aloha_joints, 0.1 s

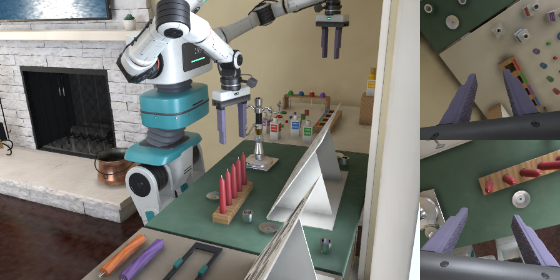R joints 124 28 -124 128 -73 60 109, 325 -111 971, 0 1 -100, -39 -92 0, 78. L joints 123 51 -112 54 -76 106 -111, 519 481 1159, 0 0 -100, -92 39 0, 46. Torso joints 399. Base. Camera 857 -1291 1426, -44 83 -34, 89 45 -5
[2.147, 0.884, -1.949, 0.944, -1.326, 1.842, -1.945, 0.36, 2.172, 0.493, -2.166, 2.231, -1.280, 1.046, 1.901, 0.61, 0.399, 0.000, 0.000, 0.000]

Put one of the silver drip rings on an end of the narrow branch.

[2.149, 0.881, -1.949, 0.943, -1.327, 1.844, -1.944, 0.36, 2.080, 0.616, -2.228, 2.312, -1.470, 1.053, 1.794, 0.61, 0.398, 0.000, 0.000, 0.000]
